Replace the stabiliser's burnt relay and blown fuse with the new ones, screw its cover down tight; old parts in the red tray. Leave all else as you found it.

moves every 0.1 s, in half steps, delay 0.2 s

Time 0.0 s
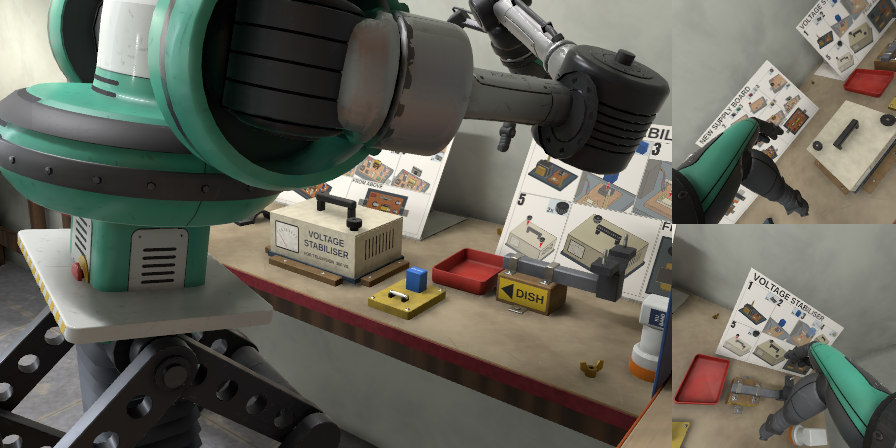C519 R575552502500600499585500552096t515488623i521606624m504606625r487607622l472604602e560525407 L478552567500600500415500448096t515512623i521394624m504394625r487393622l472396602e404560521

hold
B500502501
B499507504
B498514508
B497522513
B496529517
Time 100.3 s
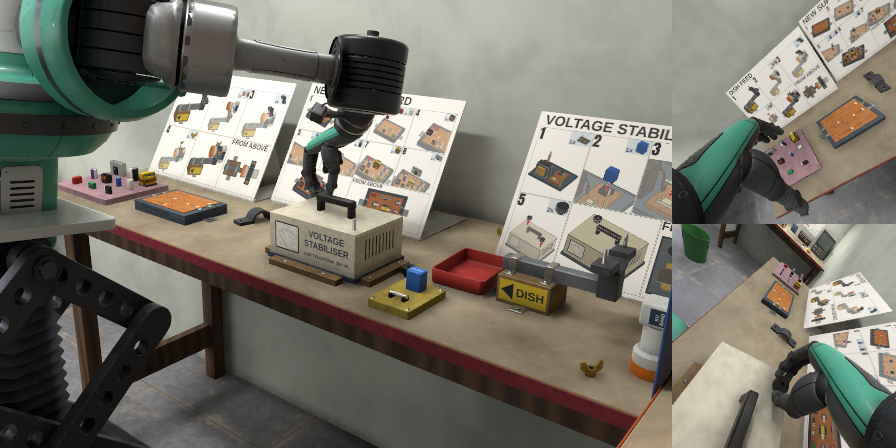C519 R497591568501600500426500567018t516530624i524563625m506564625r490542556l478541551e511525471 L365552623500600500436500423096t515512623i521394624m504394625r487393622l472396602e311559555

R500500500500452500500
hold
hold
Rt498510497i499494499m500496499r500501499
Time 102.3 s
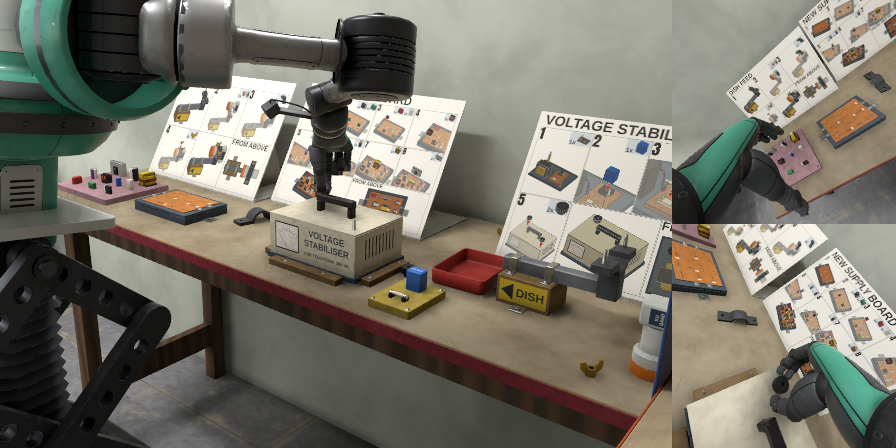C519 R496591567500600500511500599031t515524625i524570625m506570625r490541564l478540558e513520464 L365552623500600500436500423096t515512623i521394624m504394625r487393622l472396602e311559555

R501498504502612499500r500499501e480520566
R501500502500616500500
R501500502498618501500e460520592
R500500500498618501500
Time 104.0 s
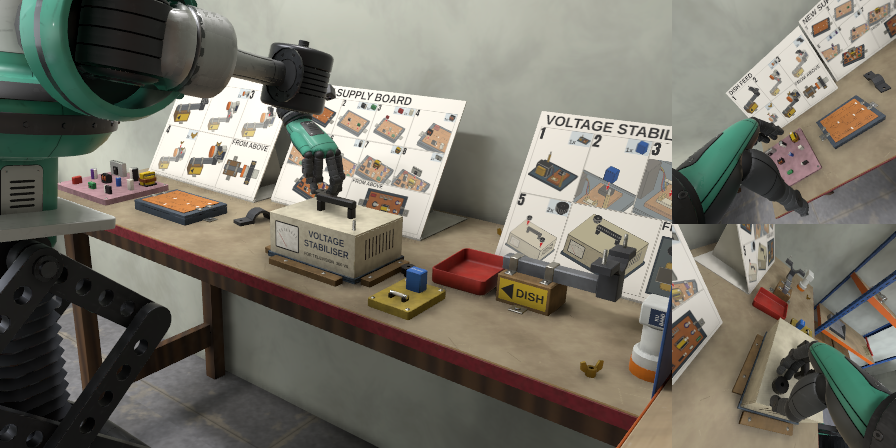C519 R497591568500600500564500423031t515523625i524570625m506570625r490540566l479540559e487531505 L365552623500600500436500423096t515512623i521394624m504394625r487393622l472396602e311559555

R500500500500488500500t500505500i500495500m500495500
R502500499500478500500t500505500i500495500m500495500
R500500500500462500500t500500499i499495500m500501500e524488483
R500500500500430500500t500505498i499499499m500498499
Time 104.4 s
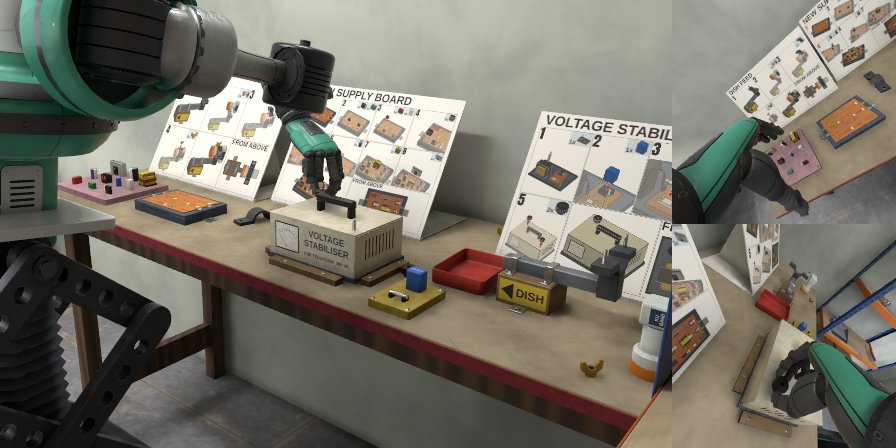C519 R496591568500600500568500427021t515529625i524565625m506565625r490540566l479540559e488530504 L365552623500600500436500423096t515512623i521394624m504394625r487393622l472396602e311559555

R500500500500402500500t500510497i499497499m500496498r500501498l500500499
R500498500502386499500t501515496i499495498m500492497r500500497l501500497e564470432
R500498500500384497500t501515496i499494498
R502498499500382497500r500500497
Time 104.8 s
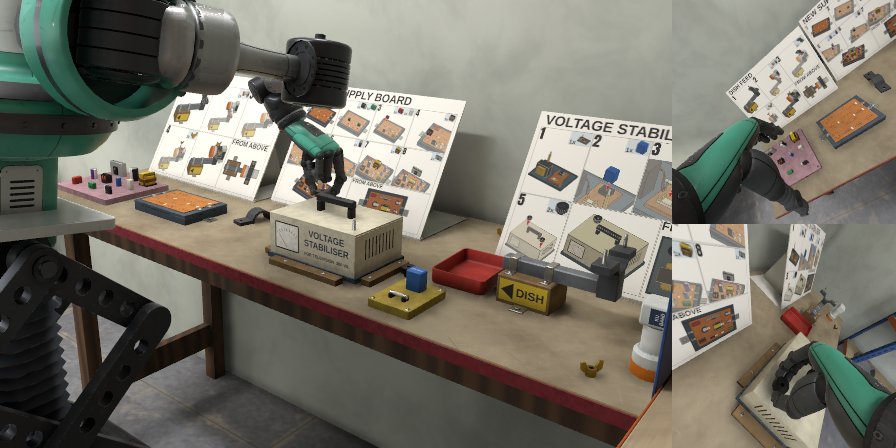C519 R496591568500600500593500464020t516529624i524563625m506564625r490540565l479540559e496528497 L365552623500600500436500423096t515512623i521394624m504394625r487393622l472396602e311559555

R502498499500382500500t500515496r500500497l500500498e552472411
R502498499500382500500l500500498
R502498499500384500500r500500497l500500498
R502500499500390500500l500501498e523480429
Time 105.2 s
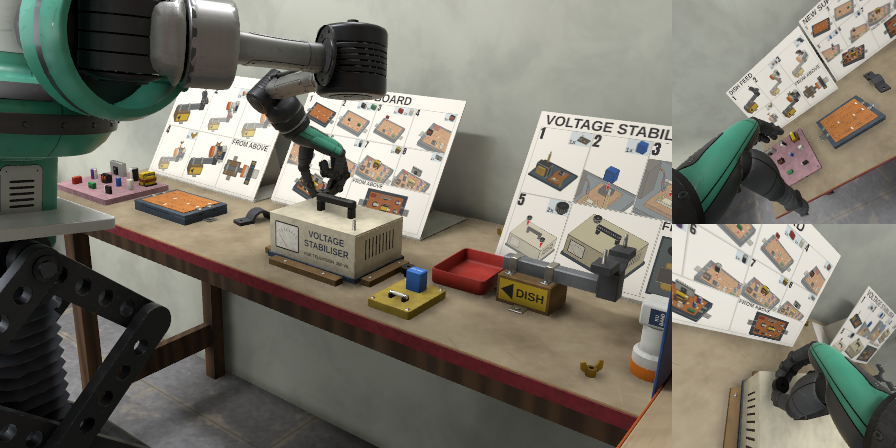C519 R496591568500600500589500545018t516530624i524563625m506564625r490540562l479540556e508522481 L365552623500600500436500423096t515512623i521394624m504394625r487393622l472396602e311559555

R502500499500398500500e515468452
R502500499501408502500t499514496r499501498l500501498
R503500500501420502500
R503500500501428502500
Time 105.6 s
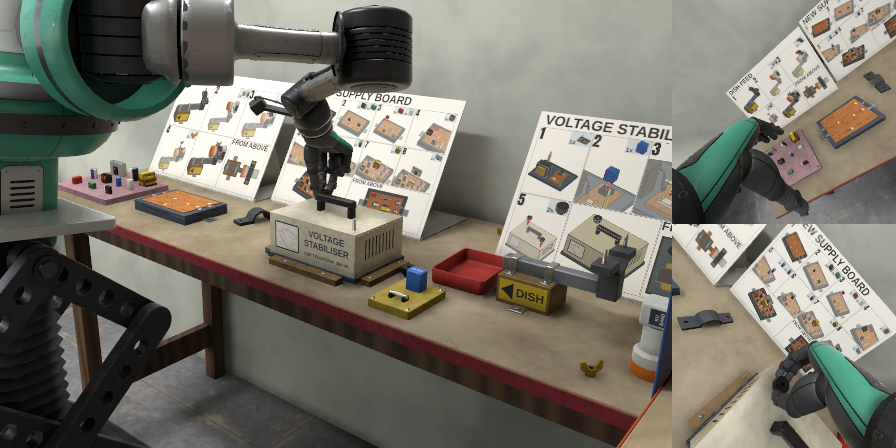C519 R496591567501600499531501595018t516531624i524564625m506564625r491540559l479540553e513516467 L365552623500600500436500423096t515512623i521394624m504394625r487393622l472396602e311559555

R503500500500432500500t500513496m500492497r500501499l500501499
R503500500500430500500
R501500502500426500500e492558516
R501500502500422500500r500501499l500500499e484570526
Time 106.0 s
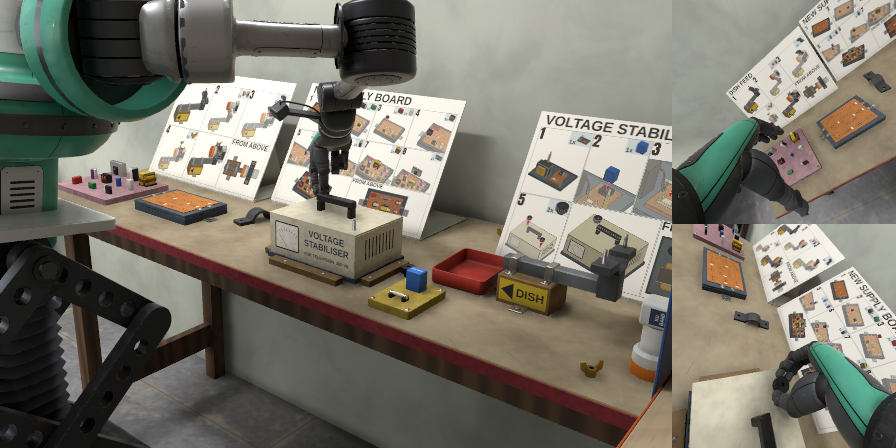C519 R496591567501600500478500598018t515531624i524563625m506565625r490541557l478541552e513515466 L365552623500600500436500423096t515512623i521394624m504394625r487393622l472396602e311560555

R503500500498410501500
R502500499498400501500
R500500500501408502500
R498500501500428500500
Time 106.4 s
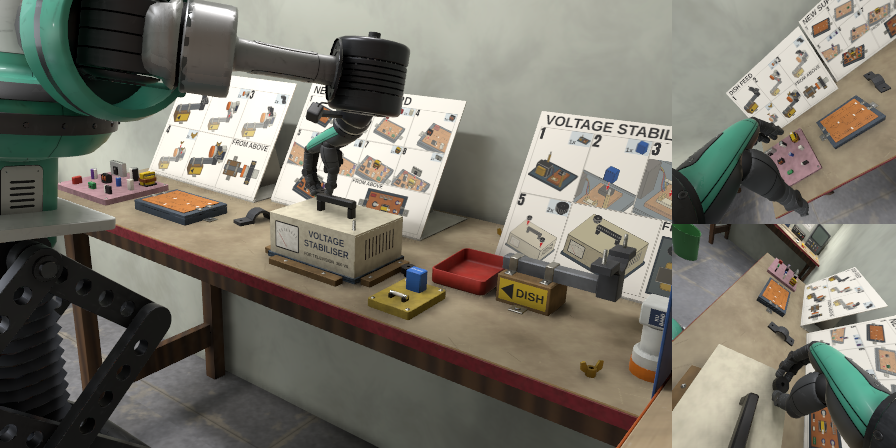C519 R497591567501600500430501571018t515531624i524563625m506564625r490542556l478542551e510527472 L365552623500600500436500423096t515512623i521394624m504394625r487393622l472396602e311559555

R500500500499458498500
hold
hold
hold
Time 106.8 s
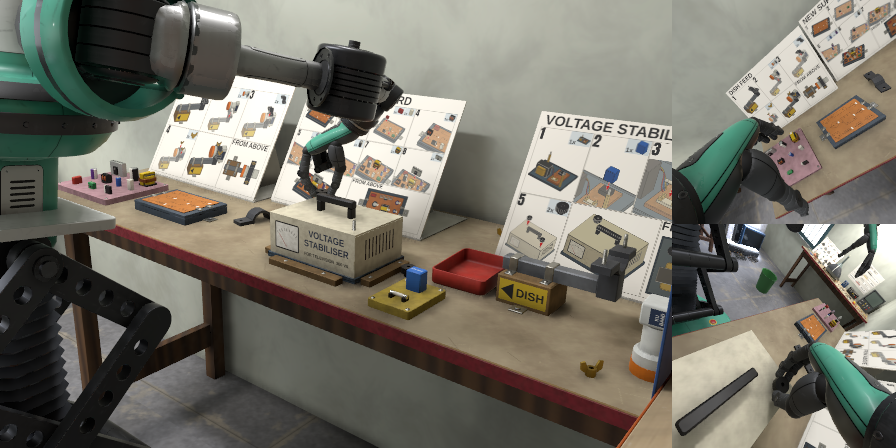C519 R497591568500600501404500528018t515531624i524563625m506564625r490542556l478542551e504529485 L365552623500600500436500423096t515512623i521394624m504394625r487393622l472396602e311559555

R500498500498500501500
R500496500
R500490500
R500488500
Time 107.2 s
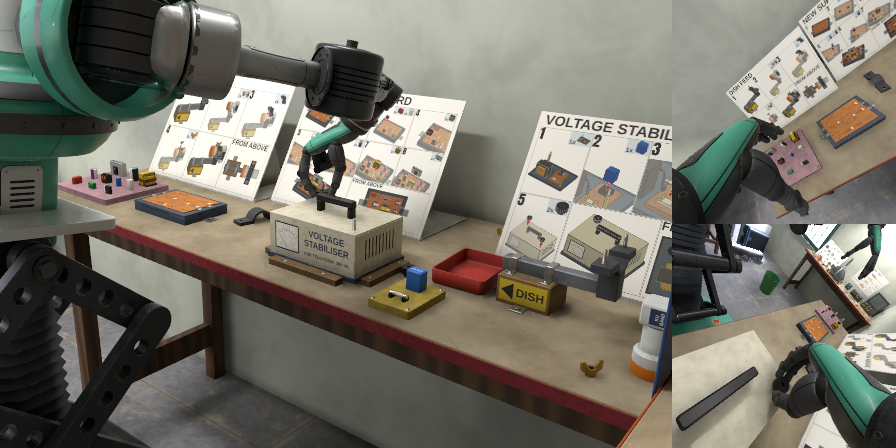C519 R497591568500600500404500527018t515531624i524563625m506564625r490542556l478542551e504529486 L365552623500600500436500423096t515512623i521394624m504394625r487393622l472396602e311559555

R500490500
hold
hold
hold
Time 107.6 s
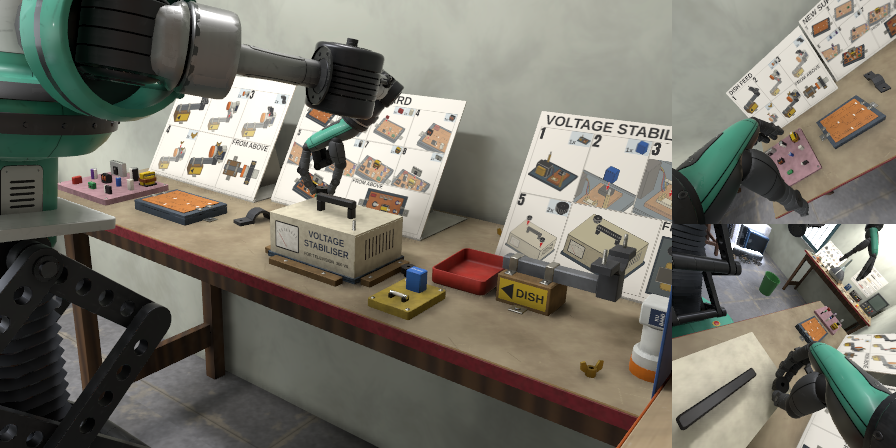C519 R497589568500600500404500527018t515531624i524563625m506564625r490542556l478542551e504528486 L365552623500600500436500423096t515512623i521394624m504394625r487393622l472396602e311559555

R499486498
R500470497
R506450491502506499500e518474480
R517444478500516500500e527470459
R538460451500540500500e541478412
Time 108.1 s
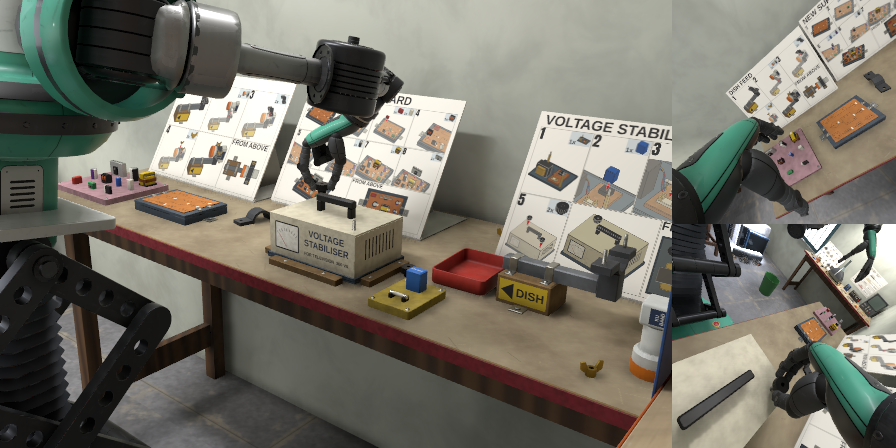C519 R497586568500600500404500527018t515531624i524563625m506564625r490542556l478542551e504527485 L365552623500600500436500423096t515512623i521394624m504394625r487393622l472396602e311559555

R559484424500560500500e544488373
R569498407500572500500e536492354
R569500407501574502500e520488356
R567498408501574502500e506482363
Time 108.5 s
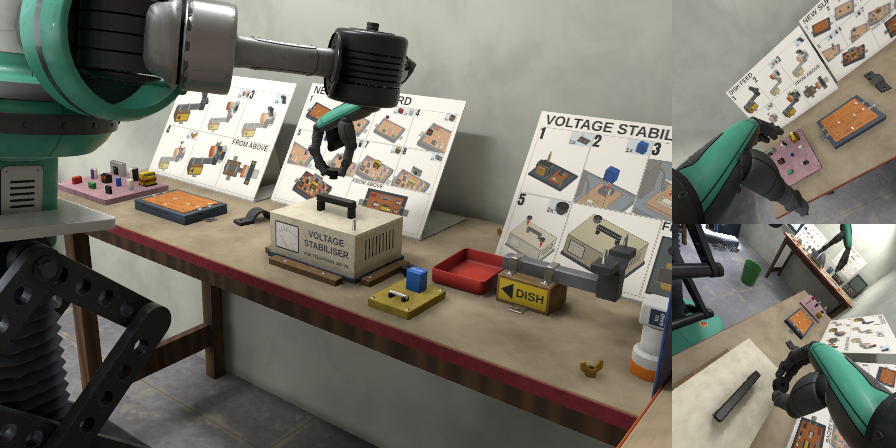C519 R504578559501600500413500550018t515531624i524563625m506564625r490542556l478542551e512523469 L365552623500600500436500423096t515512623i521394624m504394625r487393622l472396602e311559555

R567498408498572501500
R568500410498572501500
R568500410500574500500
R570500408500574500500
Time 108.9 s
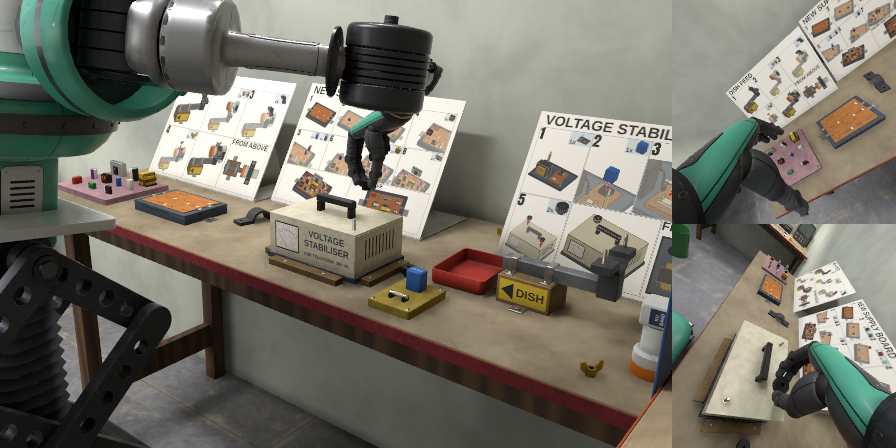C519 R518578540500600500450500587018t515531624i524563625m506564625r490542556l478542551e514520440 L365552623500600500436500423096t515512623i521394624m504394625r487393622l472396602e311560555

R567500408500574500500
R567500408500574500500
R568500410500574500500
R569500411500574500500
